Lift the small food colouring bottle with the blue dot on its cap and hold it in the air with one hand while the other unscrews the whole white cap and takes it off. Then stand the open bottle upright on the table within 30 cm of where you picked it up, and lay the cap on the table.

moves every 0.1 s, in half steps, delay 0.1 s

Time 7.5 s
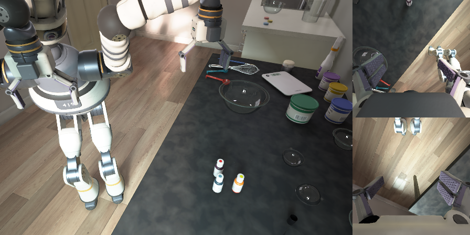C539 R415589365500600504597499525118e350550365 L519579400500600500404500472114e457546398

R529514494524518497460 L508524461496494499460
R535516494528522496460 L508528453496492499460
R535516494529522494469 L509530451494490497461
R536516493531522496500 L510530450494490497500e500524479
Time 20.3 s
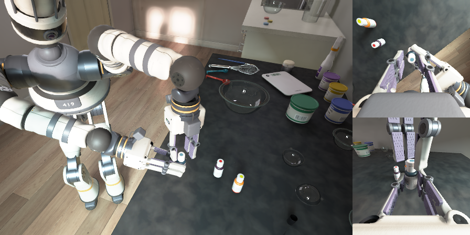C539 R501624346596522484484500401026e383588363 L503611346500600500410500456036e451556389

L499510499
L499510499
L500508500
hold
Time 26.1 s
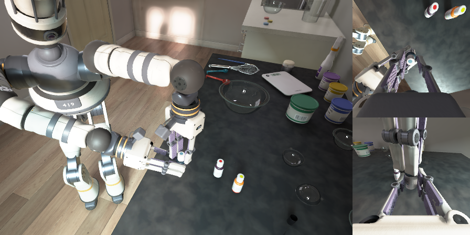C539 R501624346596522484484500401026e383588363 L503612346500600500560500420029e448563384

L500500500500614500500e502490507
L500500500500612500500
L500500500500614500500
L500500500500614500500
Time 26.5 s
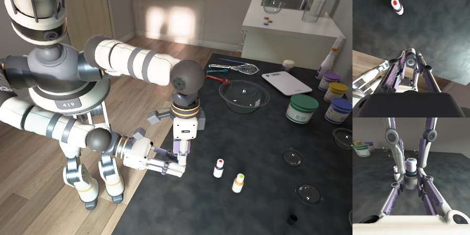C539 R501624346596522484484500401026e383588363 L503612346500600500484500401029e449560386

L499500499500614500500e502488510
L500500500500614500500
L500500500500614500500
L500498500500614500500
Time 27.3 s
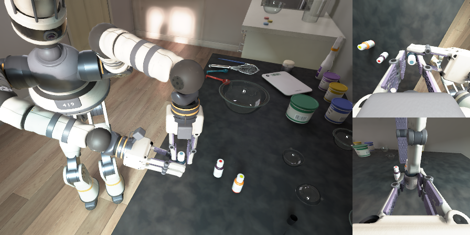C539 R501624346596522484484500401026e383588363 L503612345500600500402500519029e453554390

L500500500500616500500e512486514
L500498500500606500500
L500500500500588500500
L500500500500560500500
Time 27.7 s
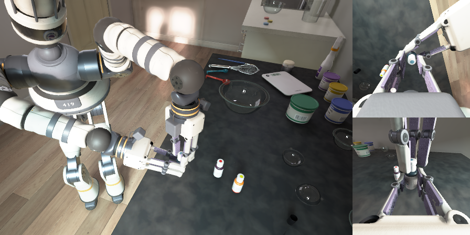C539 R501624346596522484484500401026e383588363 L503612345500600500439500579029e455551393

L500500500500528500500
L500500500
hold
L500500500500500500486
hold
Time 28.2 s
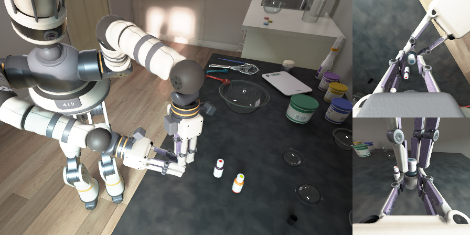C539 R501624346596522484484500401026e383588363 L503612345500600500450500586029e456551394

hold
hold
hold
hold
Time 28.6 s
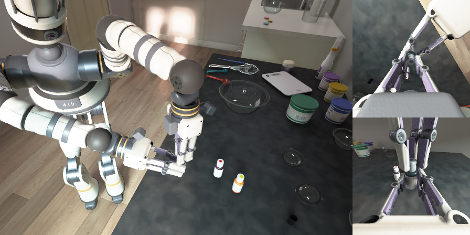C539 R501624346596522484484500401026e383588363 L503612346500600500450500586019e456551394

L501500499499484499494
L501500499499458499500
L500498500500428500500e487512488
L500500500500402500500
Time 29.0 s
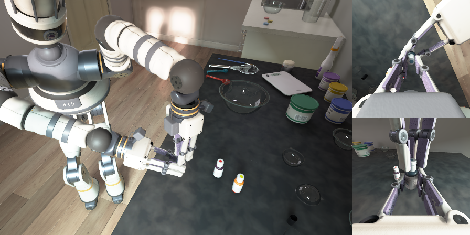C539 R501624346596523484484500401026e383588363 L503612346500600500429500571018e455552393

L501498499500388500500
L501498499500384500500
L501498499500382500500e485518484
L501498499500382497500
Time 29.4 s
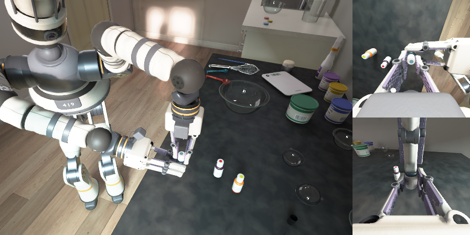C539 R501624346596523484484500401026e383587363 L503612346499600500400499499018e452555390

L501498499500382497500
L501498499499382499500
L501498499500382500500
L501498499500382500500e492518488
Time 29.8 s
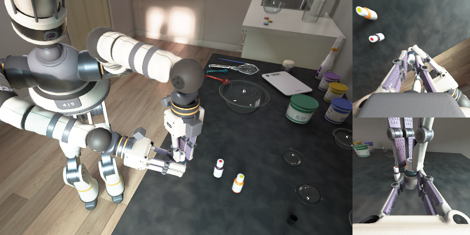C539 R501624346596522484484500401026e383588363 L503612346499600500432500426018e450557387

L501498499499380499500
L501498499500382497500
L503498500501382499500
L503498500500382500500e494520489
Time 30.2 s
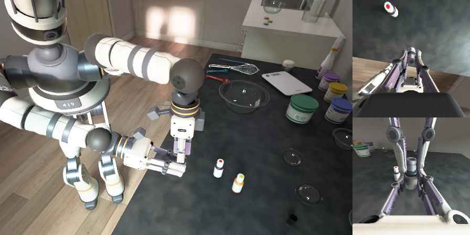C539 R501624346596522484484500401026e383588363 L503612346499600501508501400018e449560385

L503498500499380499500
L500496500500380497500
L500496500501382499500
L501496499501384499500
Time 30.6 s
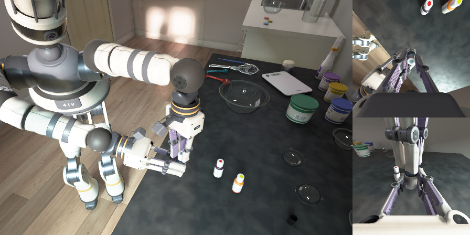C539 R501624346596522484484500401026e383588363 L503612346499600500579500439018e448563383

L503496500501382499500e497514494
L501496501500382497500
L501496501499382499500
L500496500500382500500e501512493
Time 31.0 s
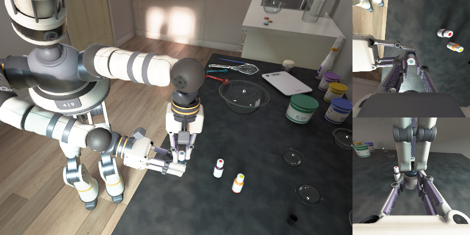C539 R501624346596522484484500401026e383588363 L503611346500600500599500516018e448565382

L501496499500392500500
L500498500501410499500
L500500500500438500500
L500502500500470500500
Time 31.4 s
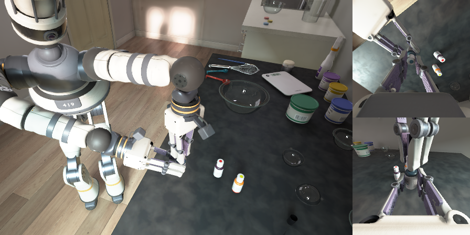C539 R501624346596522484484500401026e383588363 L503611346500600500570500572018e448567381

hold
hold
hold
L500496500
L501492501
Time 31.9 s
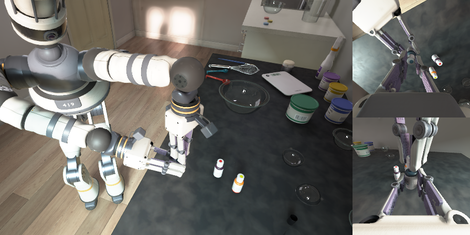C539 R501624346596522484484500401026e383588363 L503611346500600500567500574018e448567381

R500506500 L502488510
R500514500 L504488522
R500528500 L508494542
R500542500 L512500562e480494501
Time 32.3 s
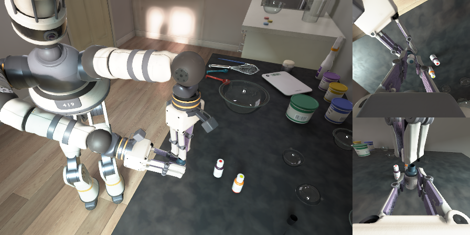C539 R501627346596522484484500401026e383590362 L504609350500600499567500574018e446565382

R500554500 L514508577
R499558499 L514518583
R500556500e499556499 L512536576
R500548500 L512552562
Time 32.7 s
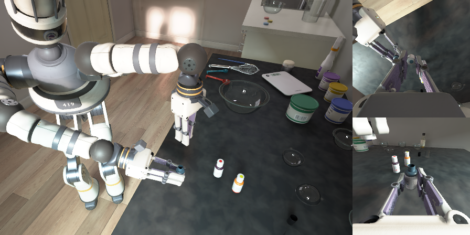C539 R501638346596522485484500401026e383600362 L507613365500600499567501574018e442564383

R500538500 L509572543
R499524499 L506584529
R499516499 L502592518
R500508500 L502586510
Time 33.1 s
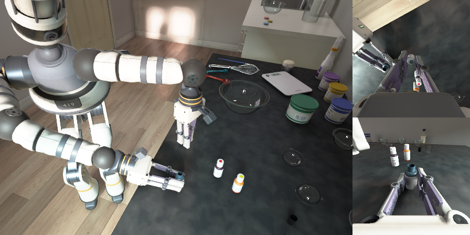C539 R501644346596522484484500401026e383606362 L508629372500600500567500574018e441569380

L502578507e502520491
R501502501501500501516 L500566503
L500548500
L500532500
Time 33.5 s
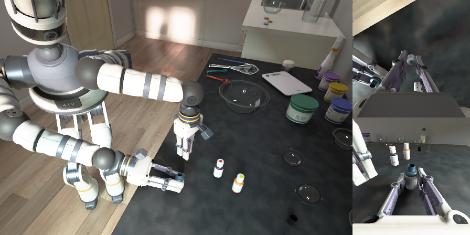C539 R501644346596522484484500401026e384606363 L508642373500600500567500574018e442573379

L500518500
L500510500
L500504500
hold
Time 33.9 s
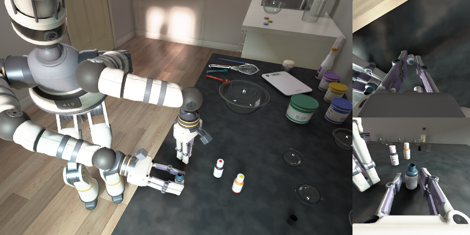C539 R501644346596523484484500401042e384606363 L508645373500600500567500574018e442574378

hold
R496500499 L500502500500500500515
R492498500
R485498502
R478496504
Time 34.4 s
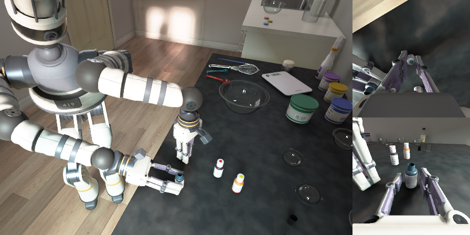C539 R500644346596523484484500401042e382605362 L508645373500600500567500574020e442574378

R469494504
R465492506 L500498500
R462486506 L500494500
R465480506 L500486500
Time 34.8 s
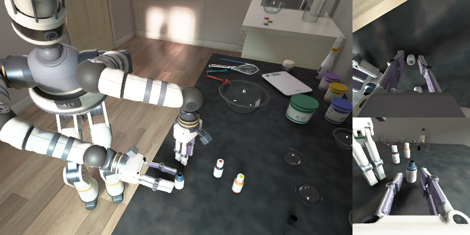C539 R493643348596523484484500401042e377598357 L508645373500600500567500574034e442574378

R465470506 L500474500
R465462506 L500460500
R468460506 L499444499
R475464504 L499432499
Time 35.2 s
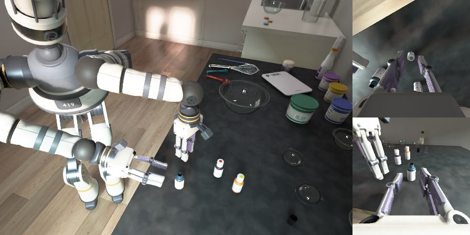C539 R485636349596523484484500401042e372589355 L508637373500600500567500574034e441571380

R482474502 L500428500
R487484502 L501436501e502478510
R494492500 L501452501
L501470499
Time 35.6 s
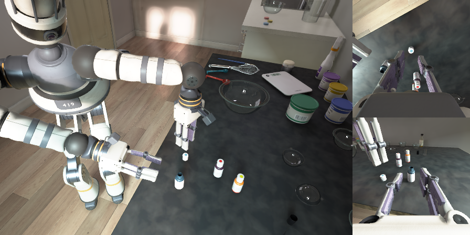C539 R483632349596523484484500401042e369584354 L508624373500600500567500574034e441565382

L500486500
L500496500
hold
hold
